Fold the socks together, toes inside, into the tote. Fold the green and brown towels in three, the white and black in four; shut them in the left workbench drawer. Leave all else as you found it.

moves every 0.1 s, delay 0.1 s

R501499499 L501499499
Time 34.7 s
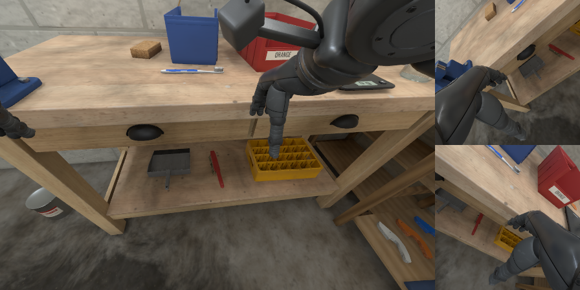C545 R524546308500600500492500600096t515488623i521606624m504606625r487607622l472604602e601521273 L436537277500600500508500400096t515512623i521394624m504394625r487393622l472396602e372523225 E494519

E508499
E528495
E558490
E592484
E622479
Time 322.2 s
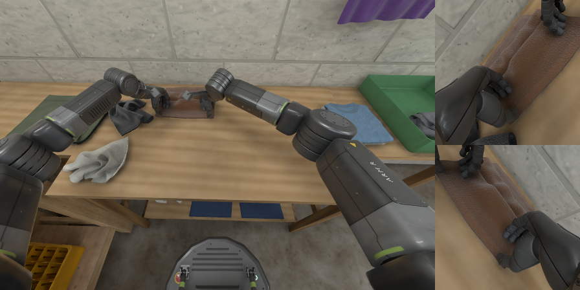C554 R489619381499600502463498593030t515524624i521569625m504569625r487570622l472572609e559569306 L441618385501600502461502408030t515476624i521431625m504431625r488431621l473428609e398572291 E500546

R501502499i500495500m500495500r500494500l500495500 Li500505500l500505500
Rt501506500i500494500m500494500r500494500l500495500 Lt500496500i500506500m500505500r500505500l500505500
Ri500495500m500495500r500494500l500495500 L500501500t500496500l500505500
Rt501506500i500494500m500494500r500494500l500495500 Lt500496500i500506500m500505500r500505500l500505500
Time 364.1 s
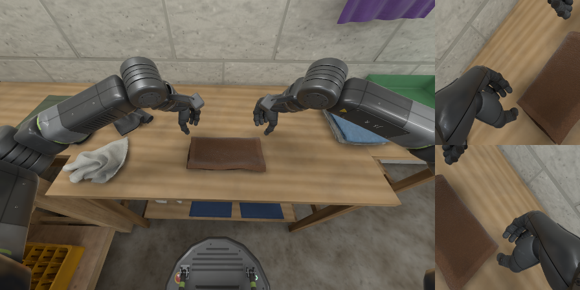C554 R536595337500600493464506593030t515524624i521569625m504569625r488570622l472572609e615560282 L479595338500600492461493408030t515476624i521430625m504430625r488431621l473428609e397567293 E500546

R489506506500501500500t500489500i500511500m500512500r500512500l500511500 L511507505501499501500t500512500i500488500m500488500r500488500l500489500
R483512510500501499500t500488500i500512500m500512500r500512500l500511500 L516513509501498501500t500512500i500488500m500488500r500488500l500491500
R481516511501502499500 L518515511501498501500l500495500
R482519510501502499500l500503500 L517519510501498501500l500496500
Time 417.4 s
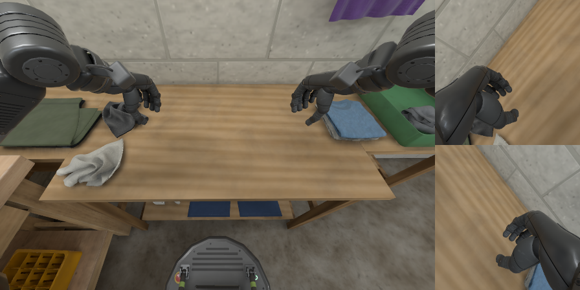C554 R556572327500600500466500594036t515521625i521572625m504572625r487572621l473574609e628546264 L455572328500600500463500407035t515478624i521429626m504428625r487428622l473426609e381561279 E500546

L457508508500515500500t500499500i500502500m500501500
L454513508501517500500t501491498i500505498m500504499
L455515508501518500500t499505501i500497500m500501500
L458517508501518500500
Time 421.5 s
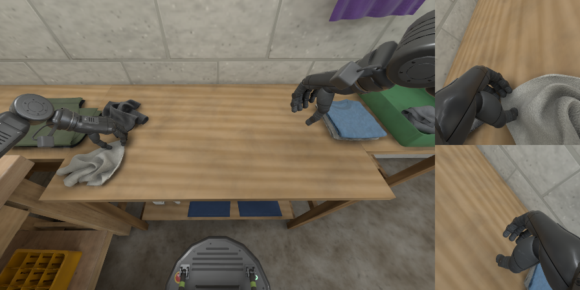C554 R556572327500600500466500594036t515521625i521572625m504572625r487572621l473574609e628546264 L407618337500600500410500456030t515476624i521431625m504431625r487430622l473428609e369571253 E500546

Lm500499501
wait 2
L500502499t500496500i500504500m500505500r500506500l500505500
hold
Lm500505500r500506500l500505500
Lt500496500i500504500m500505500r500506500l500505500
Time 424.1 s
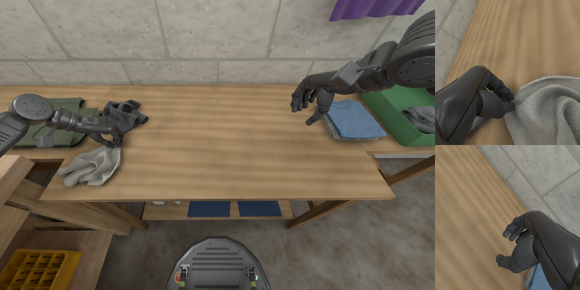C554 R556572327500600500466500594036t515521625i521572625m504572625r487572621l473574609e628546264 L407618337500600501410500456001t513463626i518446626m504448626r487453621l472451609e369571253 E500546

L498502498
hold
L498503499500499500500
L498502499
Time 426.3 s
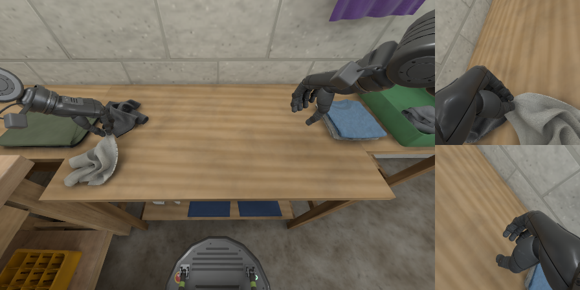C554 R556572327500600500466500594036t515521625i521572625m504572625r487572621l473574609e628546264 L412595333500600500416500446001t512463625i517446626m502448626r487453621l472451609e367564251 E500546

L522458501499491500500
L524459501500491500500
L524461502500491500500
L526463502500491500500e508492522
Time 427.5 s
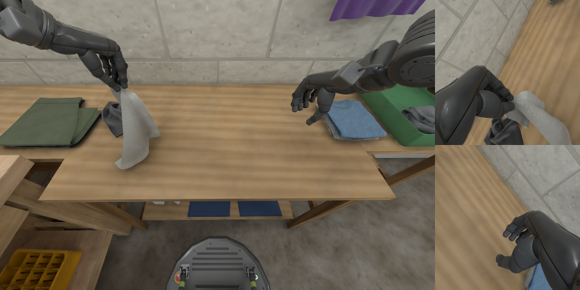C554 R556571326500600500466500594036t515521625i521572625m504572625r487572621l473574609e628546263 L443556337501600508438507422001t512463625i517446626m502448626r487453621l472451609e377556275 E500546

L537476508507494500500
L539477509507494500500
L541478509506494499500
L541480510506494499500
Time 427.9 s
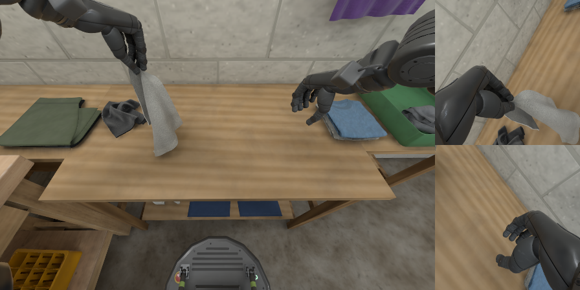C554 R556571326500600500466500594036t515521625i521572625m504572625r487572621l473574609e628546263 L457547341500599517445514418001t512463625i517446626m502448626r487453621l472451609e386552286 E500546

L541482510506494499500
L534486508506495500500
L525490505504496500500
L513495503
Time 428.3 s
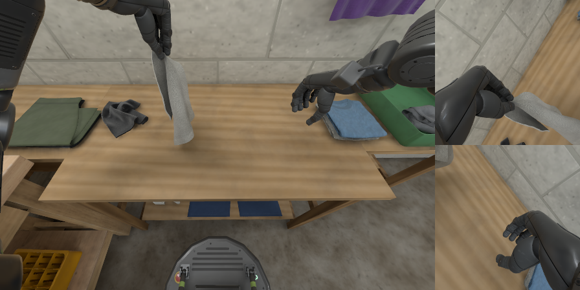C554 R556571326500600500466500594036t515521625i521572625m504572625r487572621l473574609e628546263 L471541345499597524451520415001t512463625i517446626m502448626r487453621l472451609e398546295 E500546

L505498501501499499500
hold
hold
hold
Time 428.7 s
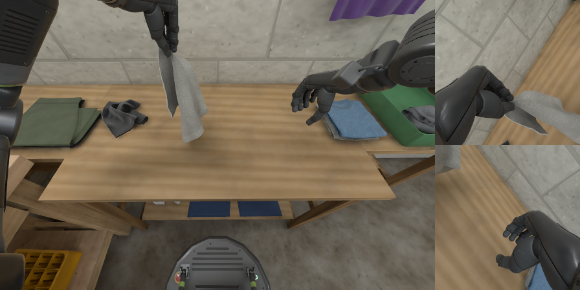C554 R556571326500600500466500594036t515521625i521572625m504572625r487572621l473574609e628546263 L474540346499597525452522415001t512463625i517446626m502448626r487453621l472451609e401545297 E500546

hold
hold
L498499498
hold
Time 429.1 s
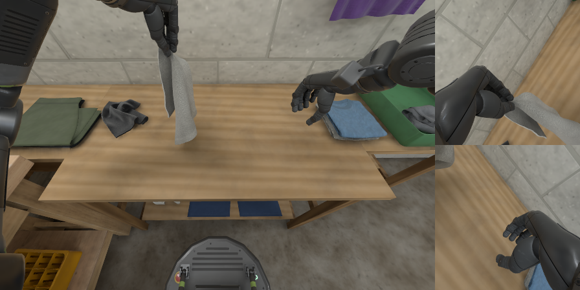C554 R556571326500600500466500594036t515521625i521572625m504572625r487572621l473574609e628546263 L474540346499597525452522415001t512463625i517446626m502448626r487453621l472451609e401545297 E500546

hold
L499499499
hold
hold
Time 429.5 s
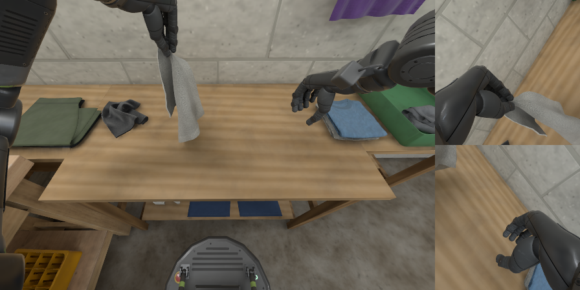C554 R556571326500600500466500594036t515521625i521572625m504572625r487572621l473574609e628546263 L474540346499597525452522415001t512463625i517446626m502448626r487453621l472451609e401545297 E500546

hold
hold
hold
hold
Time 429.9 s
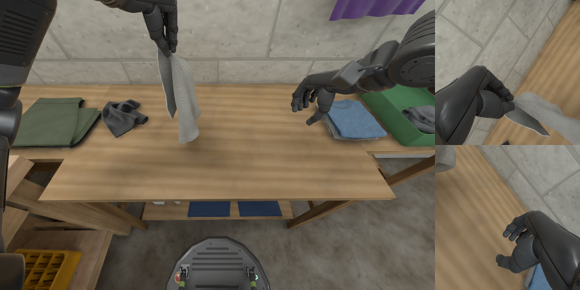C554 R556571326500600500466500594036t515521625i521572625m504572625r487572621l473574609e628546263 L474540346499597525452522415001t512463625i517446626m502448626r487453621l472451609e401545297 E500546

hold
hold
hold
hold
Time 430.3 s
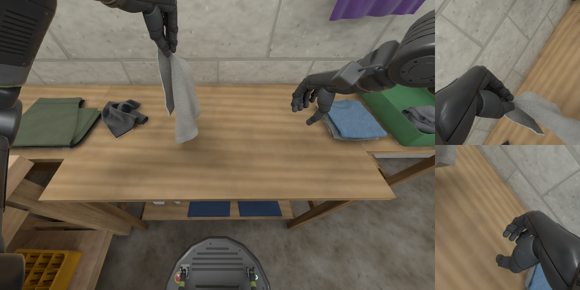C554 R556571326500600500466500594036t515521625i521572625m504572625r487572621l473574609e628546263 L474540346499597525452522415001t512463625i517446626m502448626r487453621l472451609e401545297 E500546

hold
hold
hold
hold
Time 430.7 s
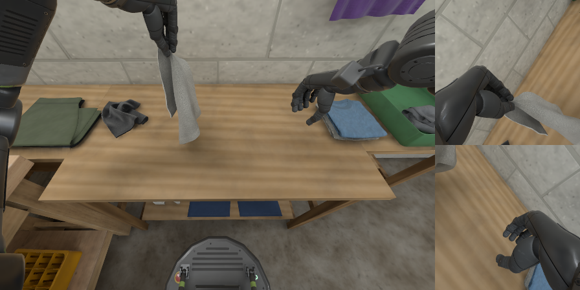C554 R556571326500600500466500594036t515521625i521572625m504572625r487572621l473574609e628546263 L474540346499597525452522415001t512463625i517446626m502448626r487453621l472451609e401545297 E500546

hold
hold
hold
hold
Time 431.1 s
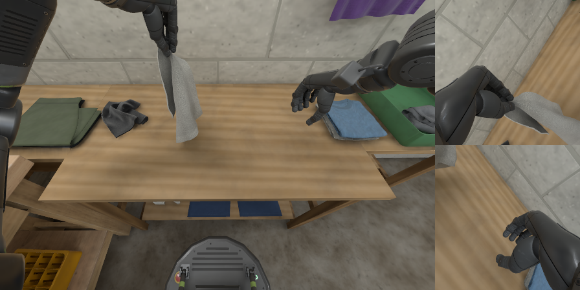C554 R556571326500600500466500594036t515521625i521572625m504572625r487572621l473574609e628546263 L474540346499597525452522415001t512463625i517446626m502448626r487453621l472451609e401545297 E500546

hold
hold
hold
hold
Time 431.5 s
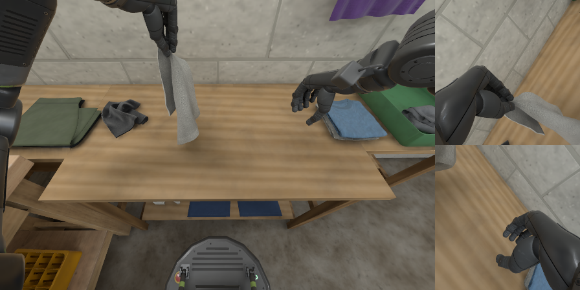C554 R556571326500600500466500594036t515521625i521572625m504572625r487572621l473574609e628546263 L474540346499597525452522415001t512463625i517446626m502448626r487453621l472451609e401545297 E500546

hold
hold
hold
hold
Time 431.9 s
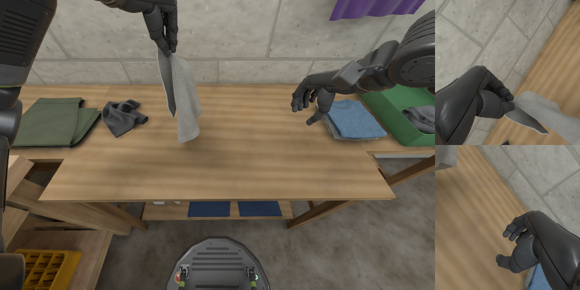C554 R556571326500600500466500594036t515521625i521572625m504572625r487572621l473574609e628546263 L474540346499597525452522415001t512463625i517446626m502448626r487453621l472451609e401545297 E500546

hold
hold
hold
hold
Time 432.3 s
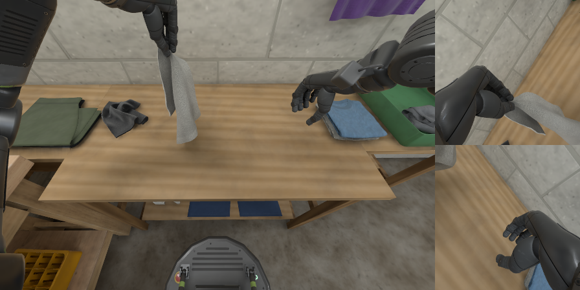C554 R556571326500600500466500594036t515521625i521572625m504572625r487572621l473574609e628546263 L474540346499597525452522415001t512463625i517446626m502448626r487453621l472451609e401545297 E500546

hold
hold
hold
hold
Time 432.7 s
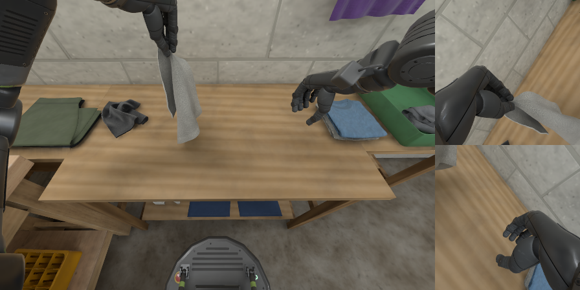C554 R556571326500600500466500594036t515521625i521572625m504572625r487572621l473574609e628546263 L474540346499597525452522415001t512463625i517446626m502448626r487453621l472451609e401545297 E500546

hold
hold
hold
hold
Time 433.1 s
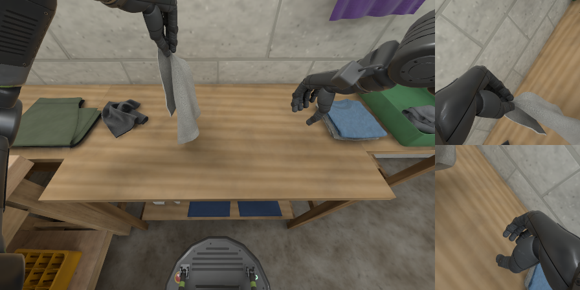C554 R556571326500600500466500594036t515521625i521572625m504572625r487572621l473574609e628546263 L474540346499597525452522415001t512463625i517446626m502448626r487453621l472451609e401545297 E500546

hold
hold
hold
hold
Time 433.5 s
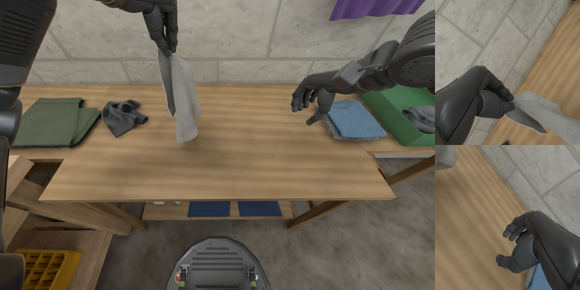C554 R556571326500600500466500594036t515521625i521572625m504572625r487572621l473574609e628546263 L474540346499597525452522415001t512463625i517446626m502448626r487453621l472451609e401545297 E500546

hold
hold
hold
hold
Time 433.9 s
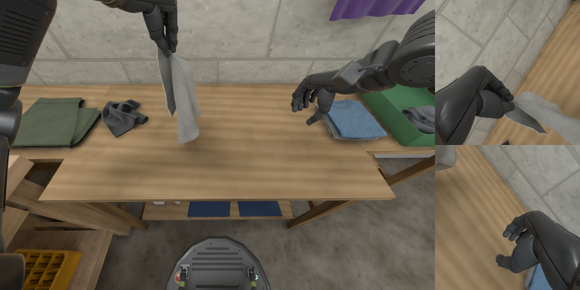C554 R556571326500600500466500594036t515521625i521572625m504572625r487572621l473574609e628546263 L474540346499597525452522415001t512463625i517446626m502448626r487453621l472451609e401545297 E500546

hold
hold
hold
hold
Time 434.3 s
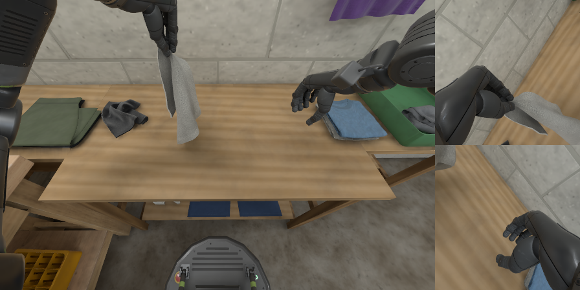C554 R556571326500600500466500594036t515521625i521572625m504572625r487572621l473574609e628546263 L474540346499597525452522415001t512463625i517446626m502448626r487453621l472451609e401545297 E500546

hold
hold
hold
hold
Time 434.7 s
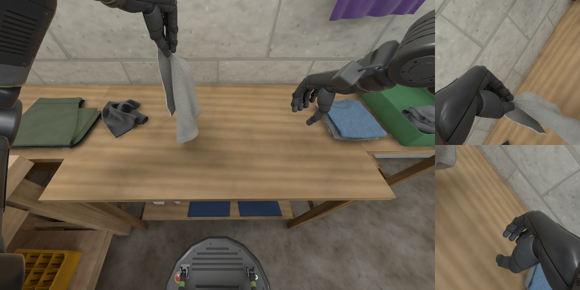C554 R556571326500600500466500594036t515521625i521572625m504572625r487572621l473574609e628546263 L474540346499597525452522415001t512463625i517446626m502448626r487453621l472451609e401545297 E500546

hold
hold
hold
hold
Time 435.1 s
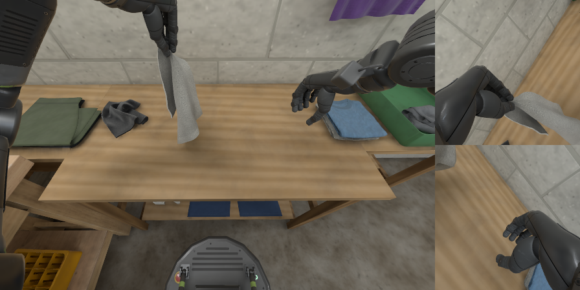C554 R556571326500600500466500594036t515521625i521572625m504572625r487572621l473574609e628546263 L474540346499597525452522415001t512463625i517446626m502448626r487453621l472451609e401545297 E500546

hold
hold
hold
hold
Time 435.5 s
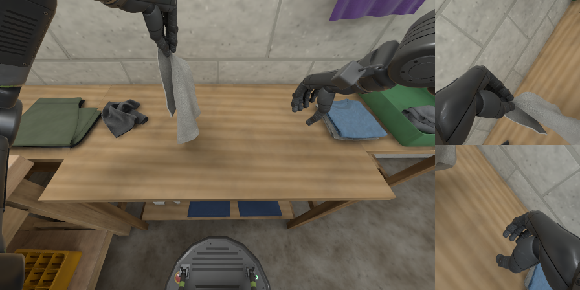C554 R556571326500600500466500594036t515521625i521572625m504572625r487572621l473574609e628546263 L474540346499597525452522415001t512463625i517446626m502448626r487453621l472451609e401545297 E500546

hold
hold
hold
hold
R495501503499501503500t500497499i500504500m500504500r500504500l500504500
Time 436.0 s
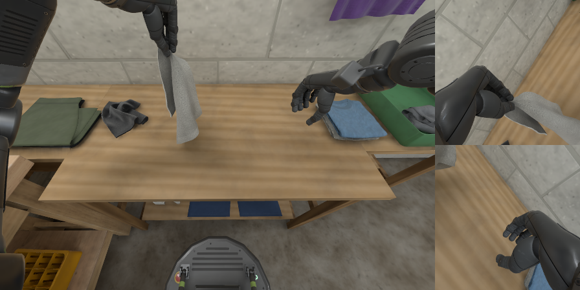C554 R556571326500600500466500594036t515521625i521572625m504572625r487572621l473574609e628546263 L474540346499597525452522415001t512463625i517446626m502448626r487453621l472451609e401545297 E500546

R490503507498501507500t500493499i500507500m500507500r500508500l500507500
R484506513497502512500t500493500l500507500
R481507517496502516500
R478508518495502517500
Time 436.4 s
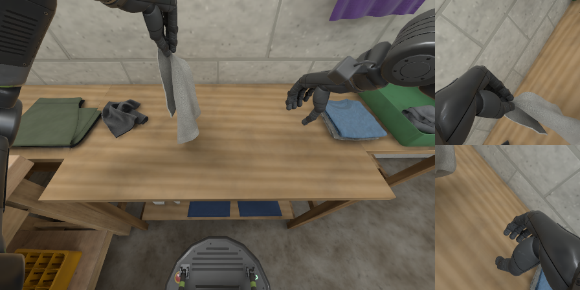C554 R552573329492600498468500595047t515516624i521578625m504578625r487579621l472581609e627547265 L474540346499597525452522415001t512463625i517446626m502448626r487453621l472451609e401545297 E500546

R478508518495502517500
R478509518496503518500
R479509519496503518500
R478509518496503518500
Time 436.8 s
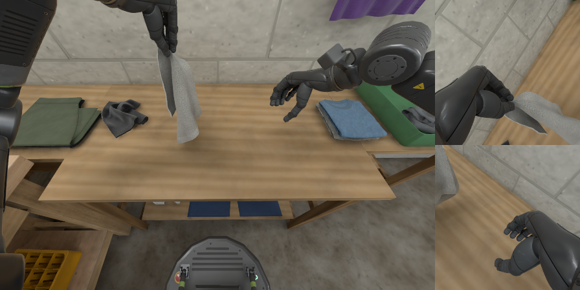C554 R543576336469595492471499596050t515514625i521579625m504579625r487580621l472582609e625551269 L474540346499597525452522415001t512463625i517446626m502448626r487453621l472451609e401545297 E500546

R478509519495503517500
R478509518495503517500
R478509519495503517500
R478509518496503517500
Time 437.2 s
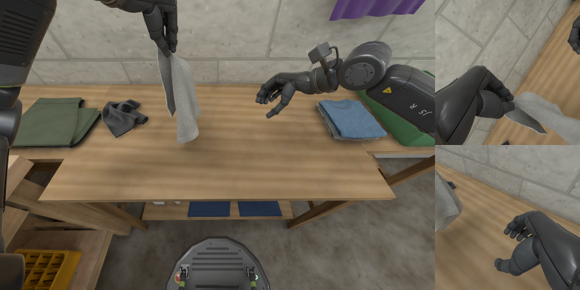C554 R534580344448584487474499597050t515514625i521579625m504579625r487580621l472582609e622557273 L474540346499597525452522415001t512463625i517446626m502448626r487453621l472451609e401545297 E500546

R478510518496503518500
R477510518496503518500e488517511
R478510518496503517500
R482508514496502513500
